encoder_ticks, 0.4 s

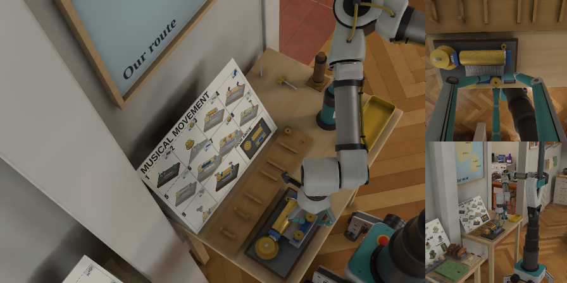R joints 93 -5 -117 121 78 -66 -114, 286 174 874, 0 0 -100, -47 -88 0, 34, tips 0 -24 199, 20 12 199, -20 12 199. Torso joints 427. Base. Camera 124 563 2134, 37 -29 -88, -77 -63 -12
3101,1990,722,3420,2930,1294,748,34,0,-24,199,20,12,199,-20,12,199,427,0,0,2048

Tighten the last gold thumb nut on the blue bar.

3136,1973,699,3421,2946,1335,251,34,0,-23,199,21,11,199,-20,11,199,427,0,0,2048
